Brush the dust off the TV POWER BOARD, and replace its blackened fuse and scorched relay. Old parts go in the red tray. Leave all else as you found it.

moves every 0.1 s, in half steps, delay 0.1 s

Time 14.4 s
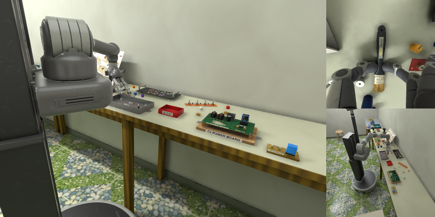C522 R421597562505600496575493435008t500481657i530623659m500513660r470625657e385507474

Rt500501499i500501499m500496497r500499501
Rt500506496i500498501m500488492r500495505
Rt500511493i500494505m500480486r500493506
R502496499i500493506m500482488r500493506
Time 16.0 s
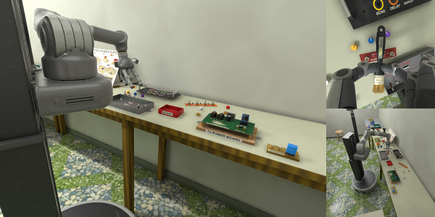C522 R454576533521597490554480418004t500483657i530613667m500510660r470609669e375496466

R584486428499518486500
R584488428497518484500
R581488428497518484500
R581486428500518484500
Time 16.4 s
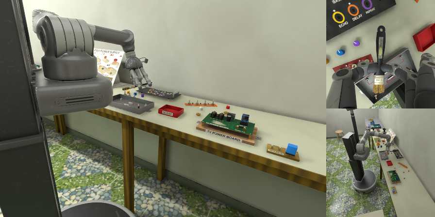C522 R472573517529595486540474412004t500483657i530613667m500510660r470610669e375497466

R581486428500518484500e506522508
R582486430500518484500e508526509
R580486431502516483500e512526511
R581486428502516483500e512524511
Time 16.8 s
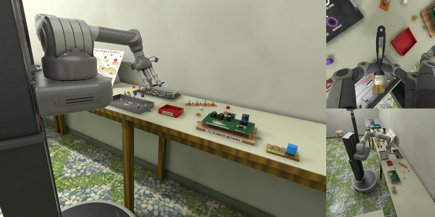C522 R490570501538591483525472407004t500483657i530613667m500510660r470610669e376501468

R579488429503518485500e517524514
R581486428503518485500e522528518
R581486428502516483500
R579486429502516483500
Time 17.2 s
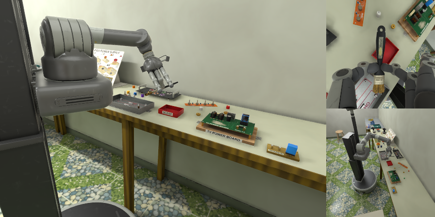C522 R508567485546586479509472404004t500483657i530613667m500510660r470610669e382506472

R579488429504516483500
R582488430504514483500
R581486428504514483500
R579486429506516482500e546532521
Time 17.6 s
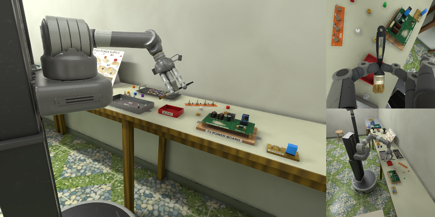C522 R526564469553581476495475403004t500483657i530613667m500510660r470610669e391510477

R579488429506516482500e552532522
R581488428506514482500e556530521
R581486428506514482500
R582486430506512482500
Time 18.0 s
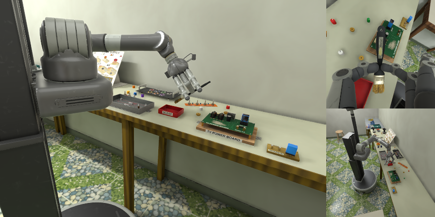C522 R544561453560575473481481404004t500483657i530613667m500510660r470610669e405516482

R580488431506512482500
R581490428508514481500
R581494428508512481500e577534509
R574502436507510484500e573538504
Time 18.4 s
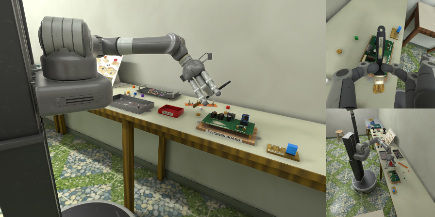C522 R562559437567569471469489405004t500483657i530613667m500510660r470610669e422520485

R564512445506510485500
R543520462505506488500
R523522481504502492500
R509518495
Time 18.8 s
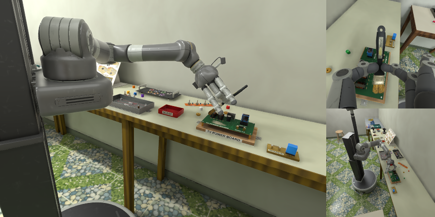C522 R573562428571564470464496407004t500483657i530613667m500510660r470610669e432527484

R503512500
R501506502500500500500
hold
hold
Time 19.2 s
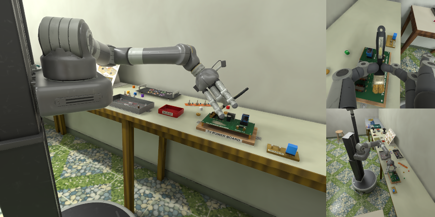C522 R573564428571564469464496407004t500483657i530613667m500510660r470610669e432529484

R500512500498502501500
R500526500498504501500
R504538499496506501500e506506498
R509542495494508502500e511494501
R524526488e530492501
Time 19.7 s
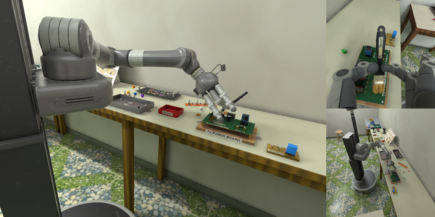C522 R574570428569564465460493408004t500483657i530613667m500510660r470610669e433530484

R537510479
R544502474m500484491r500502498
R545500473
R545500473t500510495i500499501m500483490r500502498
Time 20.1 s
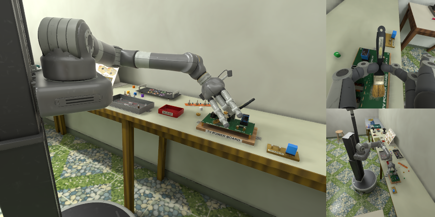C522 R582573423568564464459492409004t500483657i530613667m500510660r470609670e444529483

R543500477m500482489
R539498491
R532498507t500511494i500499501m500481488r500504497
R504500520e496510498
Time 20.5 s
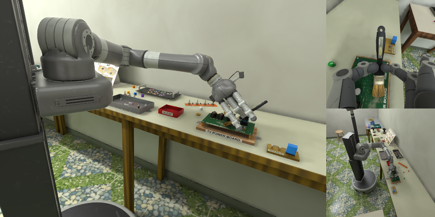C522 R591573420568564464459492409004t500483657i530611668m500510660r470606672e453528482

R475500526t500512493i500498501m500480486r500504497
R459498529
R456500528t500513493m500479486r500504497
R456502526i500502499r500504497
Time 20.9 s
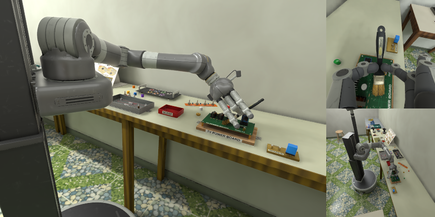C522 R586572426568564464459492409004t500483657i530606672m500510660r470604673e444529483

R456498526
R458488527
R456476528500500503500e456488503
R454456535498496507500
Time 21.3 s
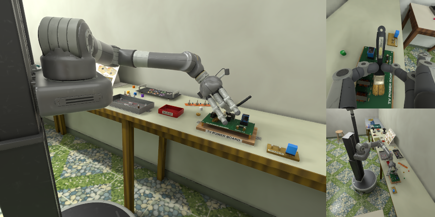C522 R576571432568564464459492409004t500483657i530607671m500510660r470602674e433528484

R449442542495494509500
R437458552493492514500
R426482561493490516500
R423498566491488518500e431472492
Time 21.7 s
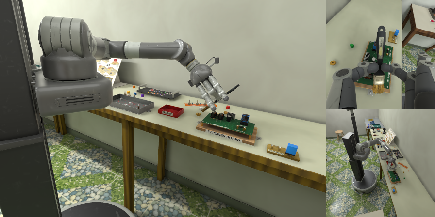C522 R563562442565568466465486407004t500483657i530607671m500510660r470602674e419518485

R426506564493488516500e431482489
R436508555494490515500e447486489
R450506544496492514500
R467506530498494510500
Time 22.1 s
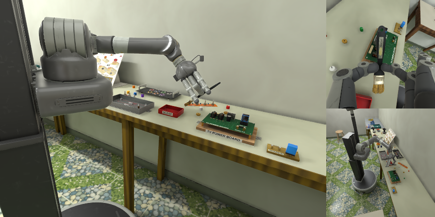C522 R548563455560573467475478406004t500483657i530607671m500510660r470602674e407514482

R480504517
R489502509500498503500
R495500504
hold
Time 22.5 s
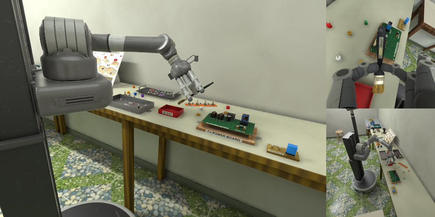C522 R543564459558575468479476405004t500483657i530607671m500510660r470602674e404513482

hold
R497488503
R489478509500498503500
R468476527498494507500
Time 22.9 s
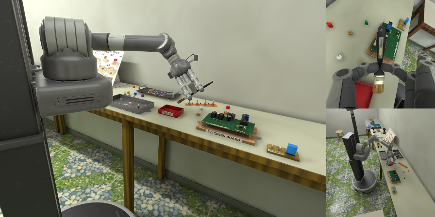C522 R541560460557576469480476405004t500483657i530607671m500510660r470602674e403511481

R446482545496490511500
R432492559494488515500
R426502564494486515500
R423512566494486515500e454486479
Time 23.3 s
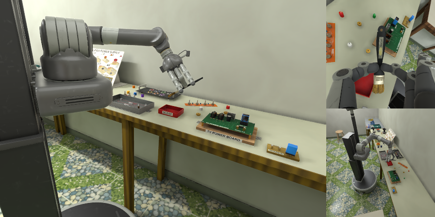C522 R528559472553579471491471405004t500483657i530607671m500510660r470602674e393505478

R420516566496486517500e457488479
R421516568496484517500
R423516566496484517500
R421516568496484517500
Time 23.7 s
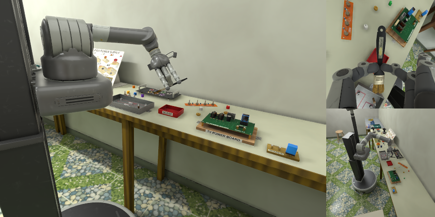C522 R510563486547584474505468406004t500483657i530607671m500510660r470602674e384502473

R423516566497486515500
R421516565497486515500
R421516565497484515500
R423516566498484517500
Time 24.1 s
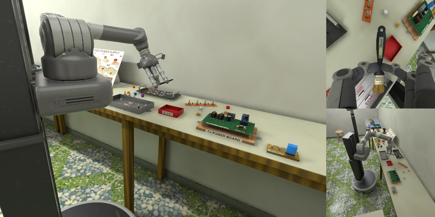C522 R493567501541588476520466408004t500483657i530607671m500510660r470602674e379497469

R423516566500484516500e490486490
R423516566499482514500e491492492
R421516565499482514500e495488494
R421516565500484516500e496490495
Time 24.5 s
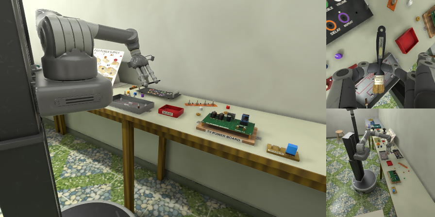C522 R475570516534592480535468412004t500483657i530607671m500510660r470602674e377495467

R423516566500484516500e500488497
R423516566501482514500e503490500
R423516566501482514500e504496502
R423514566501482514500
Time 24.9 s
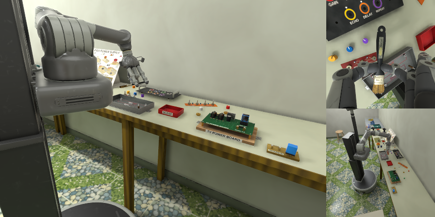C522 R457574531526595484550472418004t500483657i530607671m500510660r470602674e377494467

R421516565501482514500
R424516565503482513500
R424516565503484513500
R424520565503482513500
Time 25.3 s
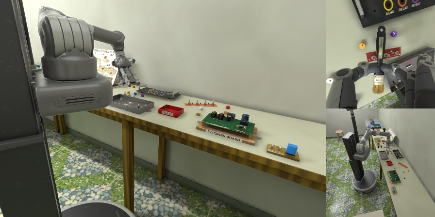C522 R440578546519597487563478425004t500483657i530607671m500510660r470602674e380494469

R426528564503482513500e521520516
R429542559503484513500e522532518
R440554552503486510500e522540518
R461560535504490507500e515540511
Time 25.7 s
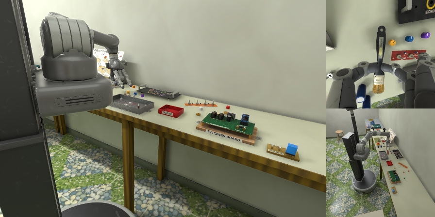C522 R424586559512599490573484434004t500483657i530607671m500510660r470602674e386501473

R483558517
R495542504
R501526502
R502514499501500502500
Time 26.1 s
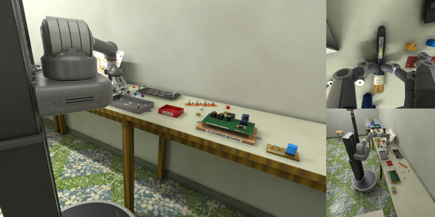C522 R421596561511599491575486435004t500483657i530607671m500510660r470602674e387507475

R502506499
hold
R500500500
hold
hold
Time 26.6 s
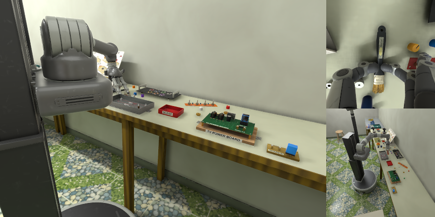C522 R421597561511599491575486435004t500484657i530607671m500510660r470602674e387507475

Rt500509495i500501500m500483489r500505497
Rt500503498m500494497r500502499
Rt500499500m500501500r500500501
Rt500498500m500502500r500499501
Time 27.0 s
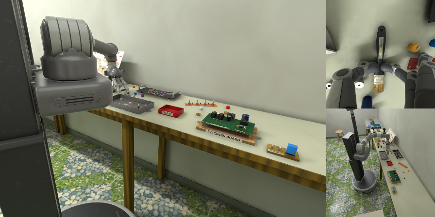C522 R422597561511599491575486435005t500483657i530607671m500511660r470603673e387507475

Rt500497500i500499501m500503500
Rt500495500i500498502m500503499r500499501
Rt500486502i500508494m500515499r500511493
Rt500481502i500513490m500516500
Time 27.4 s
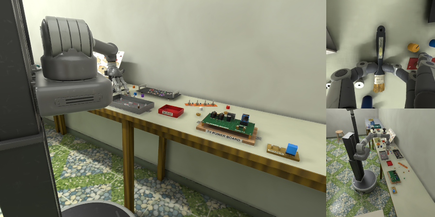C522 R422597561511599491575486435016t500478657i530608670m500517660r470604673e387507475

Rt500481502i500514490m500512500r500516488
Rt500484502i500510492r500509493
Rt500488502i500506495r500508493
Ri500503497r500507494
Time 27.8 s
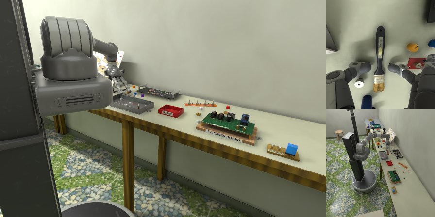C522 R422596562510599492575487435043t500463657i530622660m500529660r470619662e387506475

Rt500494502r500506495
Rt500497502i500502498
Rt500498502i500504496
Rt500500503
Rt500501503
Rt500502503
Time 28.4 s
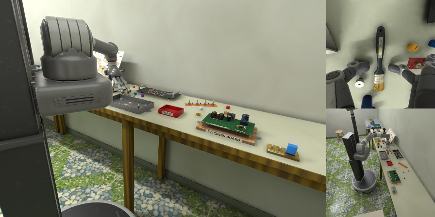C522 R422596562510599492575487435044t500461658i530622660m500529660r470625657e387506475

Rt500502502
Rt500502502
Rt500503501
Rt500503501
Rt500503501
Rt500503501
hold
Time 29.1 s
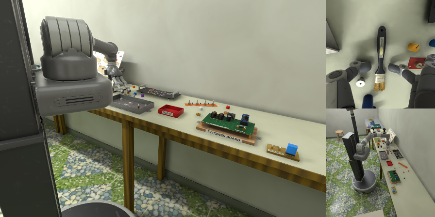C522 R421596562510599492575487435039t500466659i530622660m500529660r470625657e387506475

Rt500502500
R505506496t500502500
R505494496
R506478495t500501500
R514452489500500497500
R529434479503498497500t500501499
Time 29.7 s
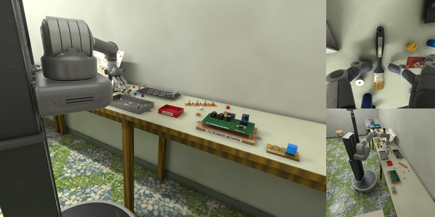C522 R422593561511599492575486435038t500468659i530622660m500529660r470625657e386502474

R551438461505496496500e471448477
R572456446505498496500e470454473
R583474437507498496500e472462476
R586484434507496496500
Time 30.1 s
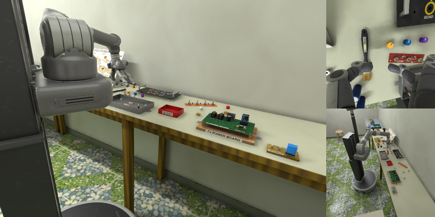C522 R435581552513599496576488436037t500469658i530622660m500529660r470625657e380492468

R586490434506496495500
R587492436505496493500
R587494436505496493500
R586494434506498495500e503478495
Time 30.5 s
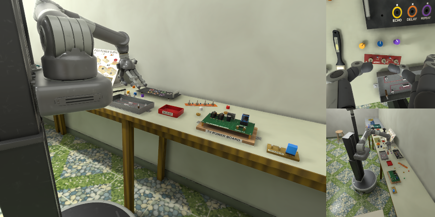C522 R454579537516599502578489438037t500469658i530622660m500529660r470625657e379484465

R586494434508498494500e509480498
R587492436508496494500e517474502
R587492436506496495500e525472505
R587494436506498495500e530472509
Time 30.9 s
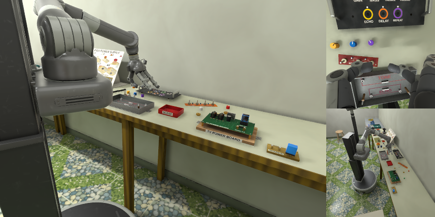C522 R474577523519598509579490440037t500469658i530622660m500529660r470625657e383478466

R586494434508498494500e536472509
R586492434508496494500e543470511
R586492434506496495500e550470513
R587494436506498495500e558472514
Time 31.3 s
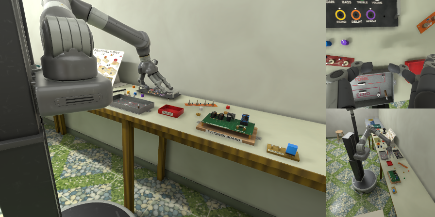C522 R493576509522596515580491441037t500469658i530622660m500529660r470625657e393470468

R587494436508498494500e563472513
R586492434508498494500e570474512
R586492434506498495500e577474512
R587494436506496495500e581478511
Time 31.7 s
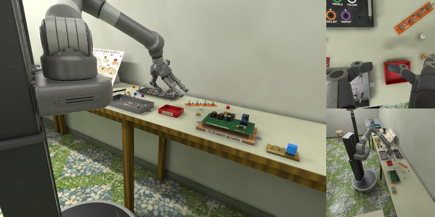C522 R512574495525594521581491443037t500469658i530622660m500529660r470625657e409464471

R587494436508496494500e584482508
R586492434509498495500e589484504
R586492434509498495500e592486502
R587494436508496494500e597490498
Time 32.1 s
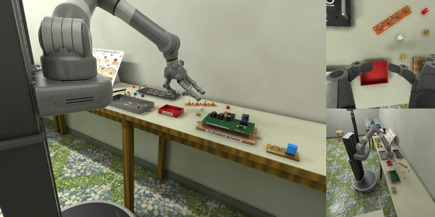C522 R534573478528592528583491444037t500469658i530622660m500529660r470625657e429460472

R587494436506496495500e599494494
R586494434506498495500e598496487
R586492434508498494500e597498482
R586492434508498494500e597502477
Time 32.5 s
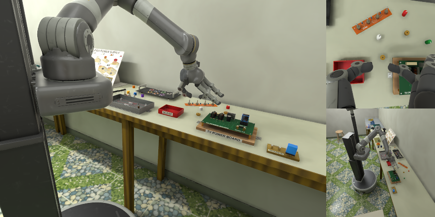C522 R551572466531589533584491446037t500469658i530622660m500529660r470625657e452459469

R586494434508496494500e599504473
R586494434508496494500e597508467
R587492436508498494500e593510462
R587494436508498494500e592514458
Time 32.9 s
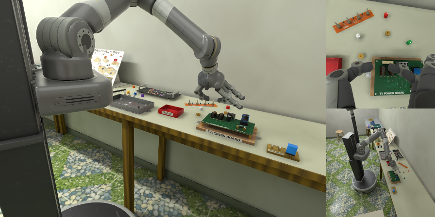C522 R570570452533586539585491448037t500469658i530622660m500529660r470625657e473461462

R586498434506498495500e591518453
R584502436506498495500e586524450
R578514441508498494500e581534451
R566528448506498495500e572540459
